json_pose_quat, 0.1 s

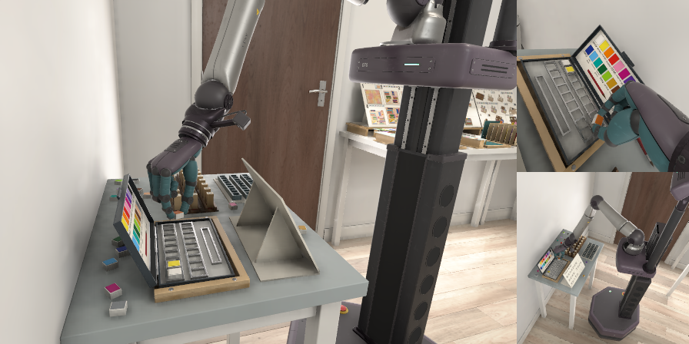R 595 -51 52, 2 9 -100, 94 35 5, 8, tips 15 29 124, 15 60 126, 6 43 71, -10 41 64, -22 39 57. Base. Camera 774 505 300, -52 -81 -28, -85 53 5
{"arm": {"position": [0.595, -0.051, 0.052], "rotation": [0.016, -0.569, -0.821, -0.044], "gripper": 0.008, "thumb": [0.015, 0.029, 0.124], "index": [0.015, 0.060, 0.126], "middle": [0.006, 0.043, 0.071], "ring": [-0.010, 0.041, 0.064], "little": [-0.022, 0.039, 0.057]}, "base": [0.000, 0.000, 0.000]}

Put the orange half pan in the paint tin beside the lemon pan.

{"arm": {"position": [0.608, -0.014, 0.051], "rotation": [0.008, -0.656, -0.753, -0.051], "gripper": 0.000, "thumb": [0.015, 0.032, 0.124], "index": [0.015, 0.058, 0.125], "little": [-0.021, 0.039, 0.057]}}
